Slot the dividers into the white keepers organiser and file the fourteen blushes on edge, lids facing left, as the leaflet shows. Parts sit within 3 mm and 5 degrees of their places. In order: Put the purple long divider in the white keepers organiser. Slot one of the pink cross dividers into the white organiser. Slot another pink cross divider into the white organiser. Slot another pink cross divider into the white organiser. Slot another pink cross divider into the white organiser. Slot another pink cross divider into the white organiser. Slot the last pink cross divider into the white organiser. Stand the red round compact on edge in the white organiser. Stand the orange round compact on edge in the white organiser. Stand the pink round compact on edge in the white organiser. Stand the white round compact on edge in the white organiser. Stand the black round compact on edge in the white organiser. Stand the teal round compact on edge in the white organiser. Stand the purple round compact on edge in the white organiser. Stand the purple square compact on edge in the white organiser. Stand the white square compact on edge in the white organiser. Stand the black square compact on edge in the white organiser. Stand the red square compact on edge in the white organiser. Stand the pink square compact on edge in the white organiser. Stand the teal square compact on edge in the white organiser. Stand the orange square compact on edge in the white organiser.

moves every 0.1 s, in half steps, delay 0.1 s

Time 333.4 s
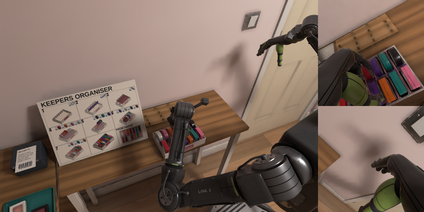C543 R632635480500600499445501583096t515488623i521606624m504606625r487607622l472604602e704634448 L526685411524597492541482410037t515489624i515418625m507456574r490460566l479461557e510674329

L493498509483502518500e487468535
L495496505490502511500e489474521
L498498500495500505500
hold
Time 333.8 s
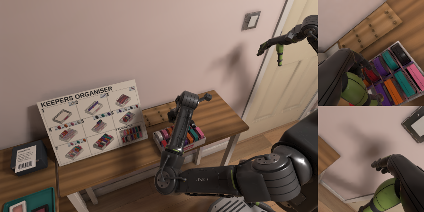C543 R632635480500600499445501583096t515488623i521606624m504606625r487607622l472604602e705634448 L524684413511597479541476412037t515489624i515418625m507457574r490460566l479461559e508667337

hold
hold
L500500498
L502504498
L502508498
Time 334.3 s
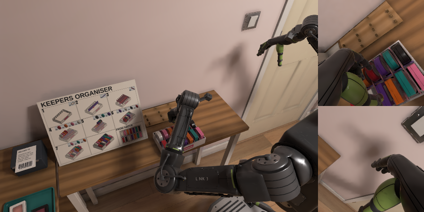C543 R632635480500600499445501583096t515488623i521606624m504606625r487607622l472604602e705634448 L524685413510597478542476413037t515489624i515418625m507457574r490460566l479461559e508667337

L502512498
L502512498
L500510498
L501506496
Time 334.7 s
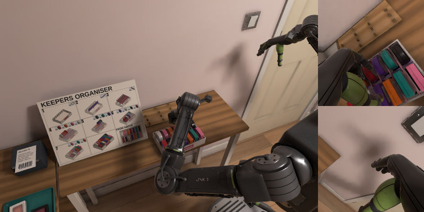C543 R632635480500600499445501583096t515488623i521606624m504606625r487607622l472604602e705634448 L524687413510597478542476413037t515489624i515418625m507457574r490460566l479461559e508668337

L499504496
L498502498
L498502498
L498500498
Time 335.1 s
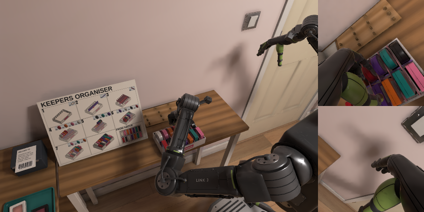C543 R632635480500600499445501583096t515488623i521606624m504606625r487607622l472604602e705634448 L524689413510597478542476413037t515489624i515418625m507457574r490460566l479461559e509669336

L496498497
hold
hold
hold
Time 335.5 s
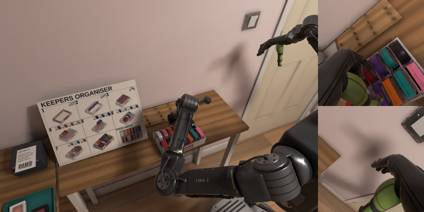C543 R632635480500600499445501583096t515488623i521606624m504606625r487607622l472604602e705634448 L523689413510597478542476413037t515489624i515418625m507457574r490460566l479461559e509669336

hold
L499496496i499500500
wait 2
L498496498
hold
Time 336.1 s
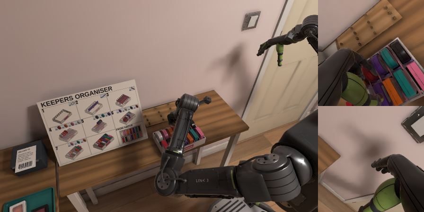C543 R632635480500600499445501583096t515488623i521606624m504606625r487607622l472604602e705634448 L523689412510597478542476413037t515489624i515417625m507457574r490460566l479461559e508669335

hold
hold
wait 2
L502498498
L504498499i501500500
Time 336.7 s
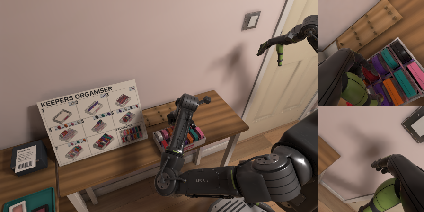C543 R632635480500600499445501583096t515488623i521606624m504606625r487607622l472604602e705634448 L523688412510597478542476413037t515489624i515417625m507457574r490460566l479461559e508669335

L504498501
hold
L502498498
L502498498
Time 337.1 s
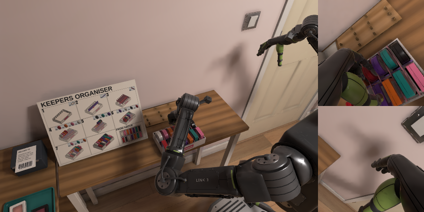C543 R632635480500600499445501583096t515488623i521606624m504606625r487607622l472604602e705634448 L524688413510597478542476413037t515489624i516418625m507457574r490460566l479461559e509669336

L502496498i499500500
L502494498
L502494498
L502494498
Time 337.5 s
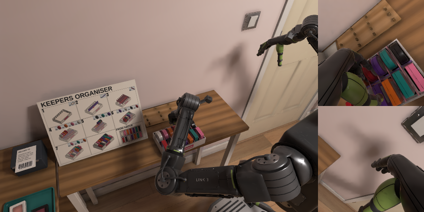C543 R632635480500600499445501583096t515488623i521606624m504606625r487607622l472604602e705634448 L524688413510597478542476413037t515489624i515417625m507457574r490460566l479461559e509669336

L500492498
L500490498
L500486498e494488503
L502482498e490482503
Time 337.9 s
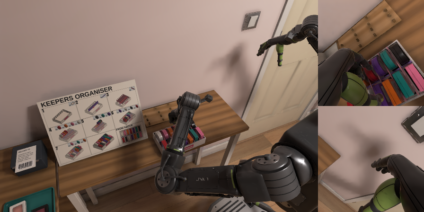C543 R632635480500600499445501583096t515488623i521606624m504606625r487607622l472604602e705634448 L525686413510597478542476413037t515489624i515418625m507457574r490460566l479461559e508668337

L500484498e490480503
L498488498e490484499
hold
hold
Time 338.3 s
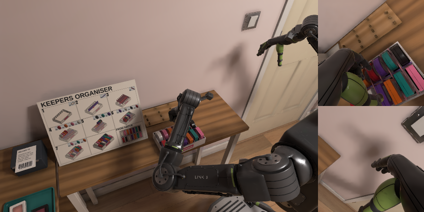C543 R632635480500600499445501583096t515488623i521606624m504606625r487607622l472604602e705634448 L525683413510597478542476412037t515489624i515418625m507457574r490460566l479461559e506664337

hold
L493496491503500496500
L484494482507500491500t500501500i500499500
L470490468516500486500
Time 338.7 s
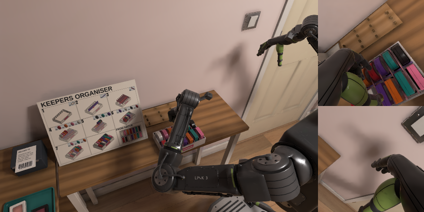C543 R632635480500600499445501583096t515488623i521606624m504606625r487607622l472604602e705634448 L524683412512597479541476412037t515489624i515417625m507457574r490460566l479461559e506664336

L457486456522498483500t500502500i500498500
L450484449525496479500
L449486447525496477500
L449486447525498477500
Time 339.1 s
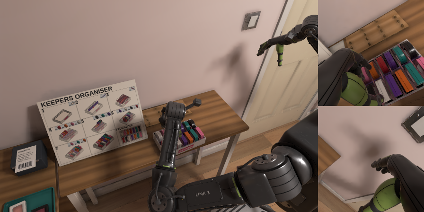C543 R632635479500600499445501583096t515488623i521606624m504606625r487607622l472604602e705634448 L515680404525597496540485410039t515491624i515416625m507457574r490460566l479461559e504664318

L448486449525498479500
L450486451525498479500
L455486456523498479500
L466488467516498484500
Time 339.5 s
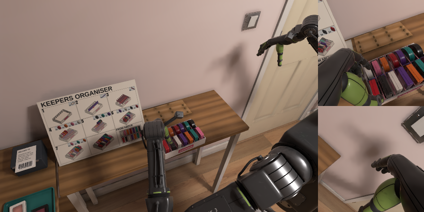C543 R632635479500600499445501583096t515488623i521606624m504606625r487607622l472604602e705634448 L504678393540590514540496409040t515491624i515416625m507457574r490460566l479461559e505659295

L479492479511498491500
L491496489
hold
hold
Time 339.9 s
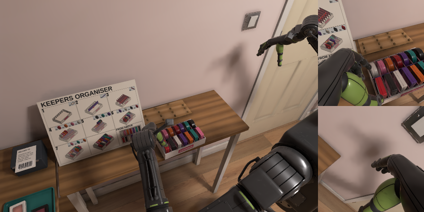C543 R632635479500600499445501583096t515488623i521606624m504606625r487607622l472604602e705634448 L500676390545587521541501409040t515491624i515416625m507457574r490460566l479461559e508658288

hold
hold
hold
hold
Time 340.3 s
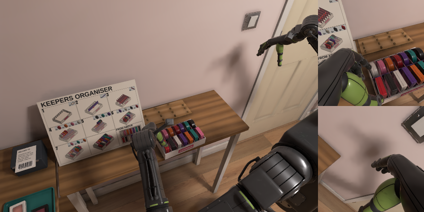C543 R632635479500600499445501583096t515488623i521606624m504606625r487607622l472604602e705634448 L500676390545587521541500409040t515491624i515416625m507457574r490460566l479461559e508658288

hold
hold
hold
hold
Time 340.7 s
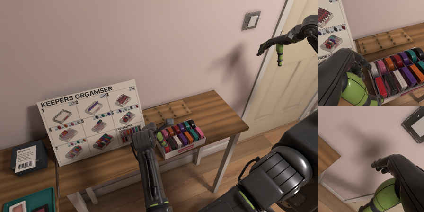C543 R632635479500600499445501583096t515488623i521606624m504606625r487607622l472604602e705634448 L500676390545587521541500409040t515491624i515416625m507457574r490460566l479461559e508658288

done
